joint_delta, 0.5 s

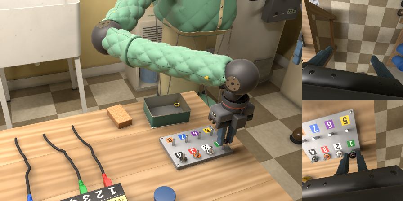R joints 77 38 -69 77 77 -99 28, 942 -287 53, 0 0 -100, -14 99 0, 21. L joints 99 27 -87 90 98 -97 64, 827 31 221, 0 0 -100, 0 100 0, 110. Torso joints 540. Camera 1511 -681 655, -77 23 -59, 26 97 4

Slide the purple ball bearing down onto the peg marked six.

R484568519583514486513489
